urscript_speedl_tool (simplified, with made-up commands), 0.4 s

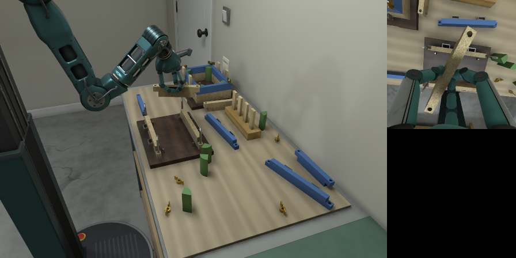R -75 492 995, 20 98 6, -5 7 -100, 12, tips 0 -24 152, 8 4 147, -9 5 148. Base. Camera 709, -1 56 83, 100 2 0

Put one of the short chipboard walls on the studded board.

speedl(in_tool([-0.140, -0.123, 0.071, 0.10, 0.02, -0.62]), a=5)
rq_move(255)
set_thumb([0.000, 0.000, 0.000])
set_index([0.000, 0.000, 0.002])
set_middle([0.000, 0.000, 0.002])
set_base([0.000, 0.000, 0.000])
